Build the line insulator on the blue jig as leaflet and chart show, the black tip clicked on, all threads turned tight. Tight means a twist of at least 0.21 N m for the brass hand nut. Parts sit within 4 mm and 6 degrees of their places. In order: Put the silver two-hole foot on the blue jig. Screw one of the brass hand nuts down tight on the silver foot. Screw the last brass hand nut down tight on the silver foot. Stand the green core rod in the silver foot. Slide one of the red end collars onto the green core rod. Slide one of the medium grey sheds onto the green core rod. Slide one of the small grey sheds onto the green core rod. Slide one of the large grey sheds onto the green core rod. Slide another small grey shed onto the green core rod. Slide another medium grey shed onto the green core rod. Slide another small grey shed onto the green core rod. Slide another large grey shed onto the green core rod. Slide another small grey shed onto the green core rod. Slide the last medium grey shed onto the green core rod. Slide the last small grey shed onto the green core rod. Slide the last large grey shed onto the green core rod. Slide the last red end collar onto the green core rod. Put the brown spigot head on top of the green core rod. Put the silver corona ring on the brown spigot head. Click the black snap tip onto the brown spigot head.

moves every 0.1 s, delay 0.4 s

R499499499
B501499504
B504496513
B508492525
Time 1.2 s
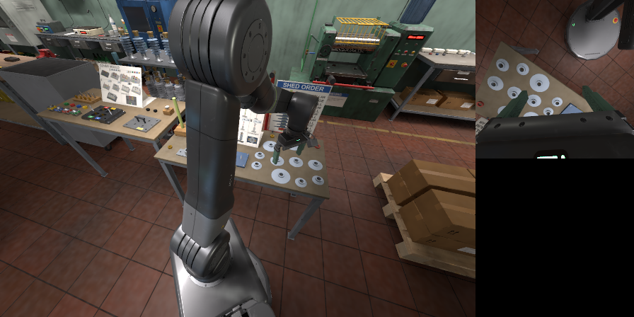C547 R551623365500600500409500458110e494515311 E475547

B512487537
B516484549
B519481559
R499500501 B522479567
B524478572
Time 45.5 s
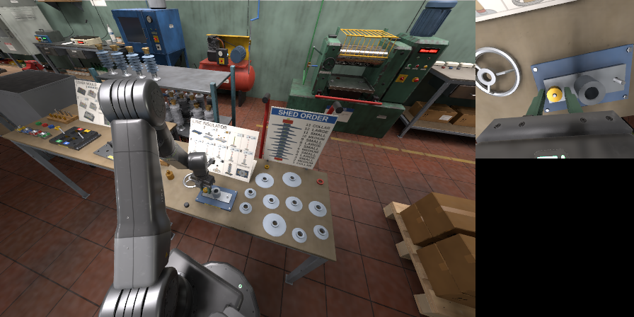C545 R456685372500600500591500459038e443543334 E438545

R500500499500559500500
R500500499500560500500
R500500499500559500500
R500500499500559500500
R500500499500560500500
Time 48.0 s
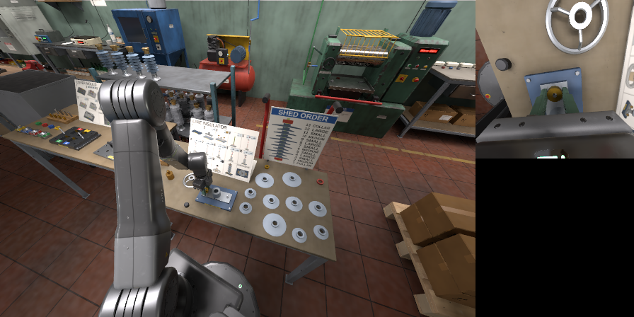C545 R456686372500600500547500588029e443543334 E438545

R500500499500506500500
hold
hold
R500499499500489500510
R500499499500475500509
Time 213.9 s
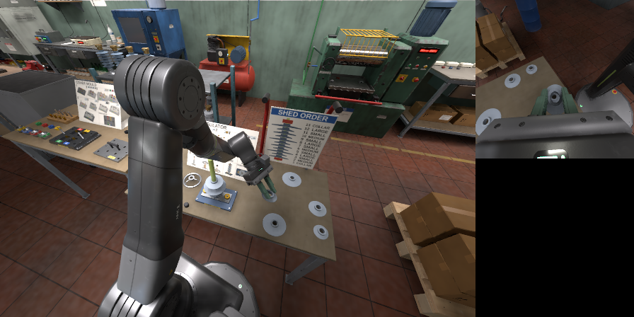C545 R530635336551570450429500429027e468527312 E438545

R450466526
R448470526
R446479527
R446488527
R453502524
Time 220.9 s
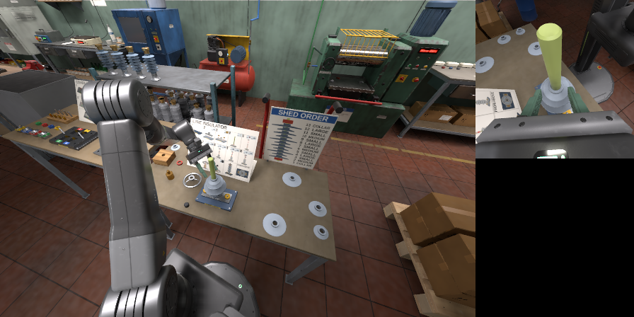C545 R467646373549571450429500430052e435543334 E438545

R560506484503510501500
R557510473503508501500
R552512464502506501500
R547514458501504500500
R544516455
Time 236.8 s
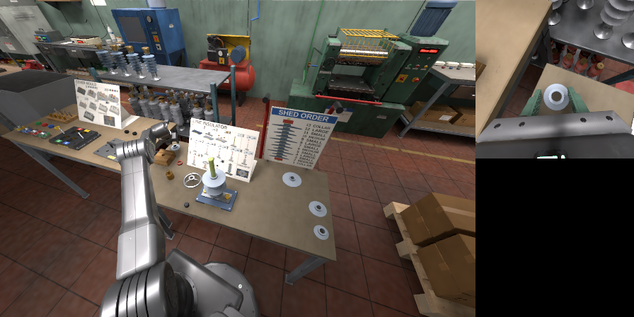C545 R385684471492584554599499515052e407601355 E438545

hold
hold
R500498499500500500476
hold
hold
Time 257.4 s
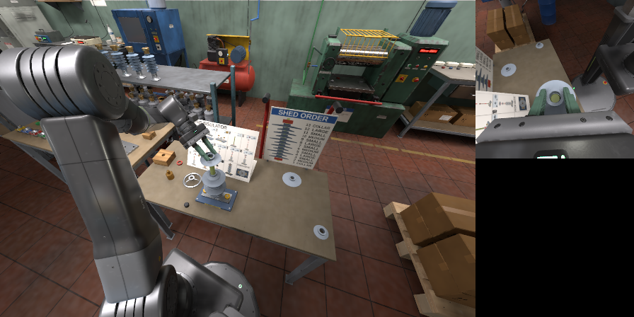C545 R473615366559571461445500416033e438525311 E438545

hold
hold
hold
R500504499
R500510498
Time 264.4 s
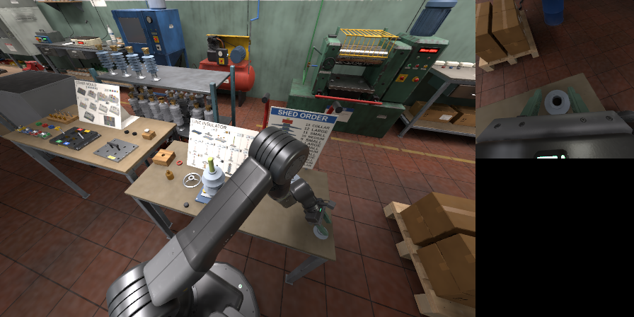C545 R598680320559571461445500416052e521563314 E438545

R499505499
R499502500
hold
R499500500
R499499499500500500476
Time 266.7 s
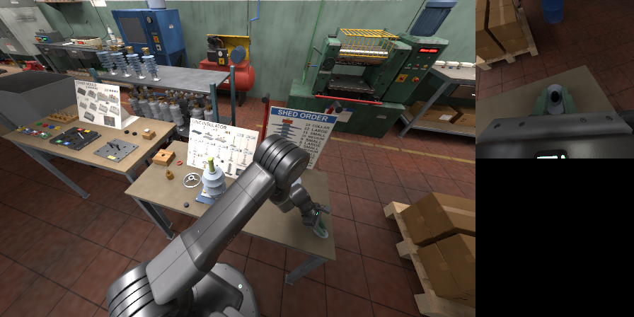C545 R597689319559571461445500416025e524569316 E438545

R498485499
R496473500
R492463503500499499500
R480456507500496499500
R468454512500495500500
R459456515500494500500
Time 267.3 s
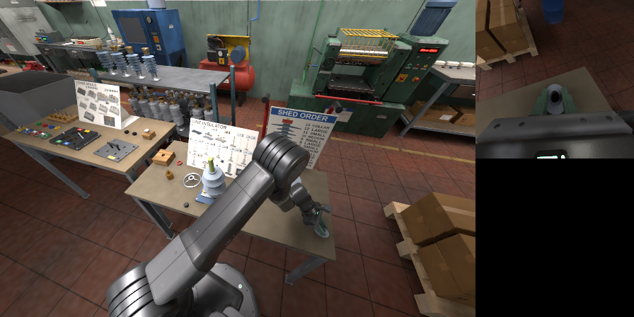C545 R597686319559571461445500416025e523567315 E438545

R454460516500494500500
R451463517499494500500
R450465518499494500500
R450466519500493500500
R450466519500493500500
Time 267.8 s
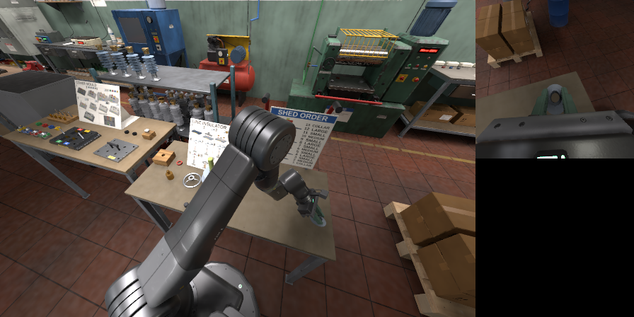C545 R585664324562571466452501413025e508547313 E438545

R449466518500494500500
R449466518500494500500
R450465518500493500500
R451465519500493500500
R451465519499493500500
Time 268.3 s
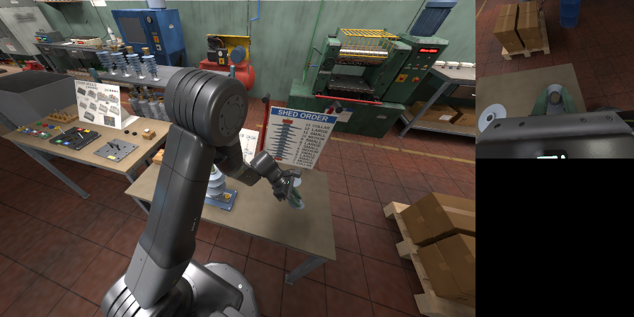C545 R559645334566570474463500407026e484530309 E438545

R451465519499494500500
R450465519500494500500
R449466519500493501500
R448469520500493501500
R448471520500493500500
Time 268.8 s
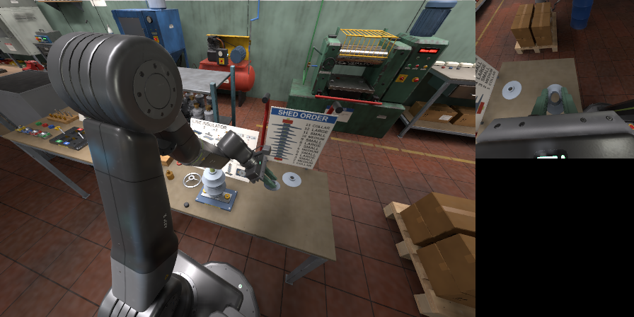C545 R535628343569570482474501403026e463519299 E438545

R446475521500493500500
R444480522500493501500
R443488522500493501500
R445496521500493501500
R455507518500494500500
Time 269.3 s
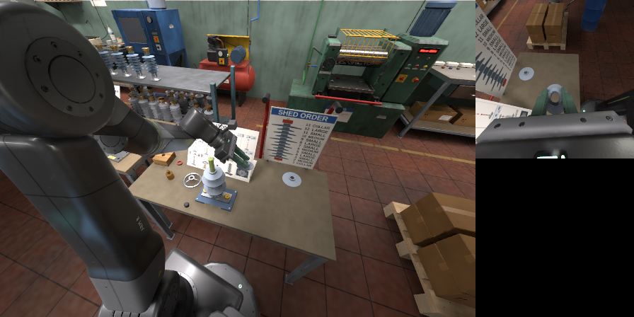C545 R506609354571570492488500401026e450514288 E438545

R467516513500495500500
R481518508500496501500
R491514503
R497509500
R499505499
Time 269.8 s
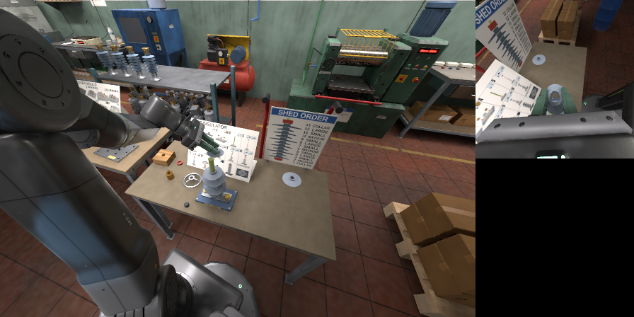C545 R478605365571570501501500400026e441515288 E438545

R500502499500499500500
hold
hold
hold
hold
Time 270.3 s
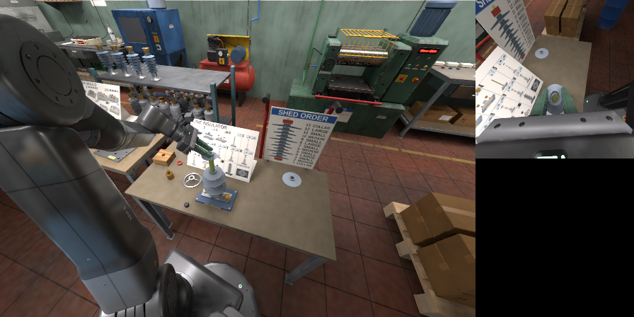C545 R472611368571571503504500400026e439516293 E438545

hold
R500499498
hold
R500500498
hold
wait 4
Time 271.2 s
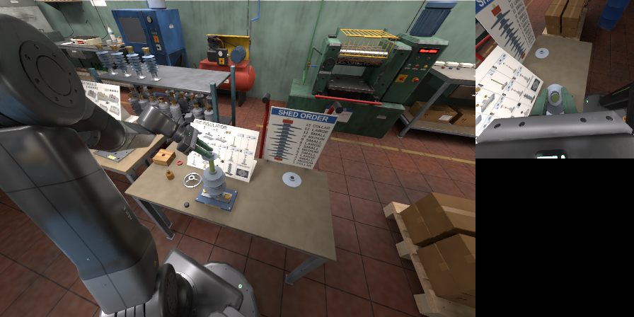C545 R473612367571571504505500400026e439516293 E438545

R501502499
R502505499
R501506499
R500505499
R500504499
R500503498
R500503498
R500503499
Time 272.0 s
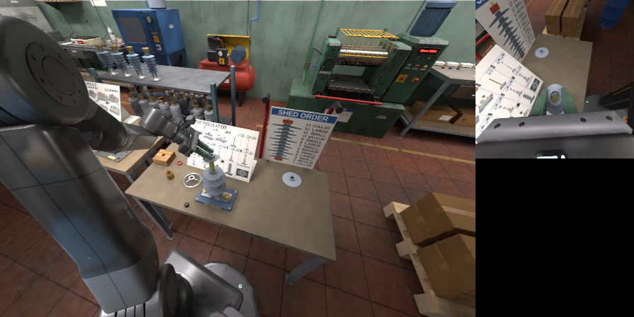C545 R473614367571571503505500400026e439517294 E438545

R500504499
R500505499500500500497
R500508499
R500510499
R500506499
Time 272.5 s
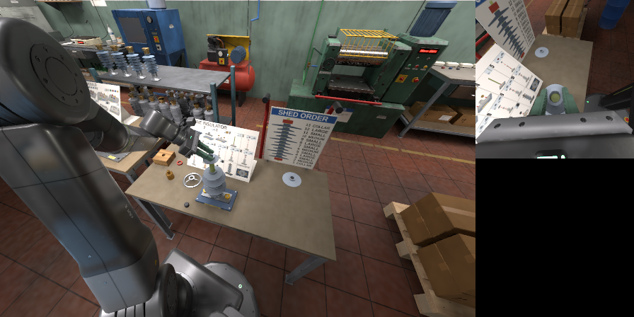C545 R473615368571570504505500400029e438517295 E438545

R500503499500500500504
hold
hold
hold
hold
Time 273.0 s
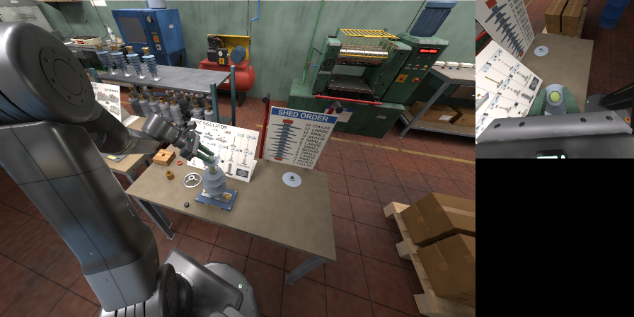C545 R473619367571570504505500400032e438518297 E438545

hold
R500505498
R500512498
R500521499
R500527499
R500524499
R499516499
R500509498
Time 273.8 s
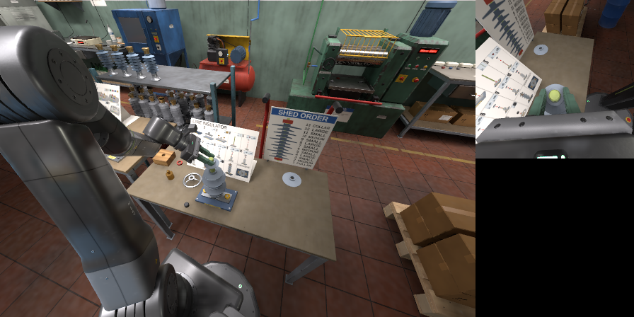C545 R473623367571570503505500400032e437519299 E438545

R500504499501500500520
R500501499
hold
hold
hold
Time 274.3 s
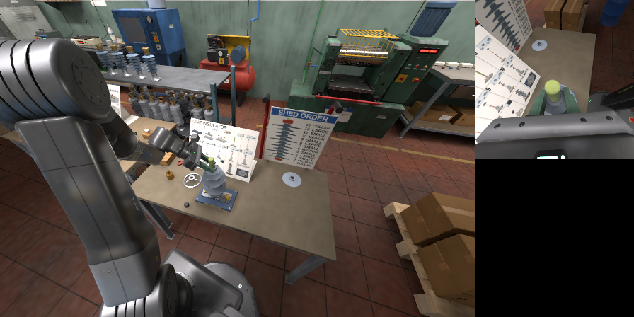C545 R473633367571570503505500400032e436522306 E438545

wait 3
R494497499
R486494498
R477488498
R472481497
R479471497500501500500
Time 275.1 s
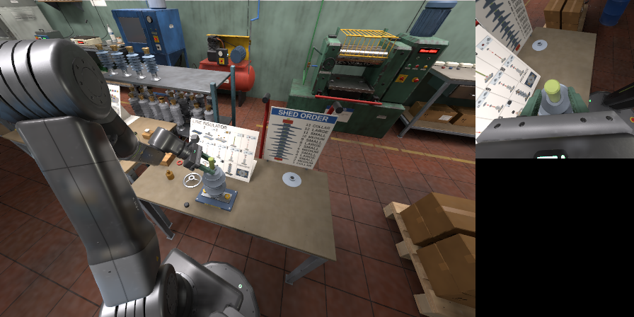C545 R473633367571570504505500400052e436522306 E438545

R494463498500502500500
R516461500500502501500
R535466503500502500500
R550478507500502500500
R559491510
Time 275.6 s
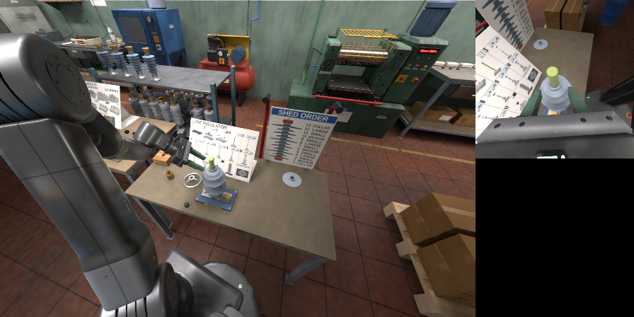C545 R463624367571570504505501400052e433520300 E438545

R562503512500501499500
R562513512
R560521513
R558525514
R556529514
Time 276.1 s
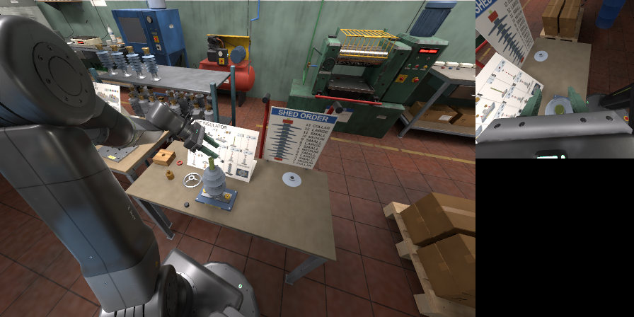C545 R482610370570571501501500400052e442517294 E438545

R554531514
R553533514500499500500
R553535515500498500500
R552537515
R551537515
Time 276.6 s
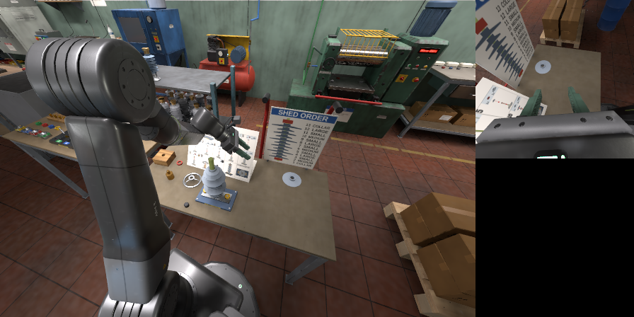C545 R514621377571571500500500400052e455523308 E438545

R550538515501499500500
R550538515501498499500
R550539515
R550539515501498500500
R548540514
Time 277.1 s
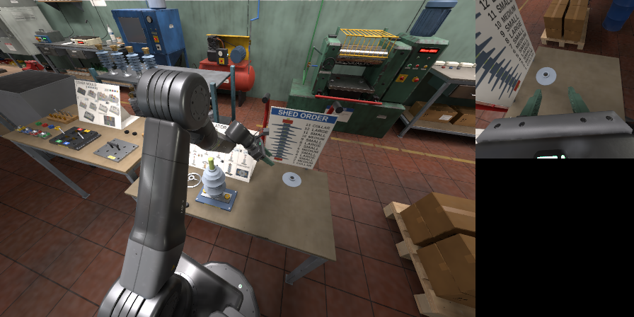C545 R543640385571571501501499400052e472537324 E438545

R545541513
R536539511
R526535508500499499500
R513527504
R504519502
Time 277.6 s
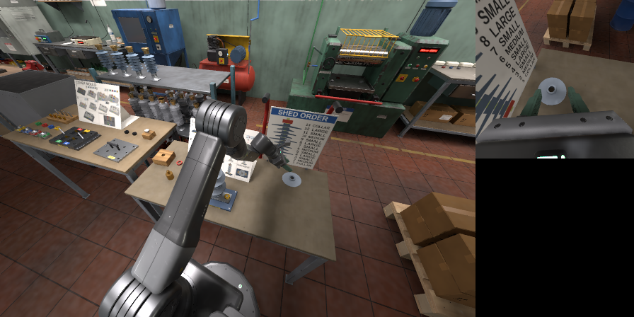C545 R570660393571571502504500400052e491558336 E438545

R500510501501499500500
R499506500
hold
hold
hold
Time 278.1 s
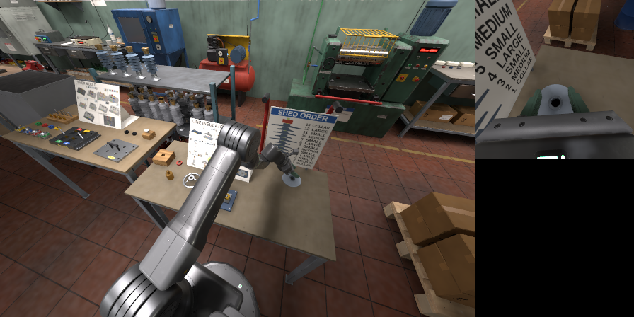C545 R583677397571570503504500400052e500575341 E438545

hold
hold
R499499500
hold
hold
R498499500
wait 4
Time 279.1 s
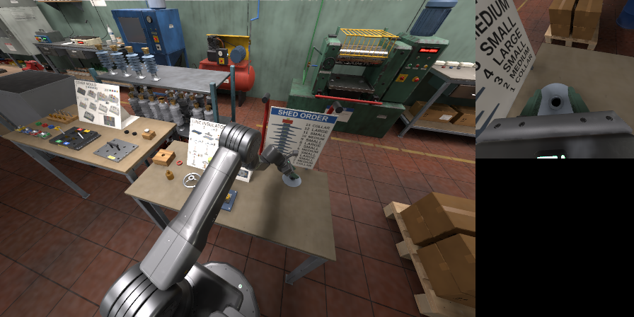C545 R583678397571571504505500400052e500576341 E438545

hold
R499504499
R498509499
R498516499499500500500
R498519500
R499517500
R499511499
R499506499
